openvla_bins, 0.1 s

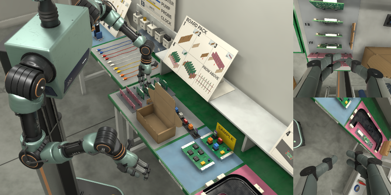R -22 292 1247, 49 64 59, 83 -14 -54, 20, tips 0 -19 145, 12 18 146, -12 18 146. L -15 -76 1906, -8 81 58, 53 53 -67, 10, tips 0 17 145, 12 -10 146, -12 -10 147. Base. Camera 1341, 0 -75 -67

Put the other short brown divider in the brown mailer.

128 128 128 128 128 128 41 128 128 128 128 128 128 128 128 128 137 134 132 130 125 131 20 128 128 128 128 128 128 128 128 128 128 128 128
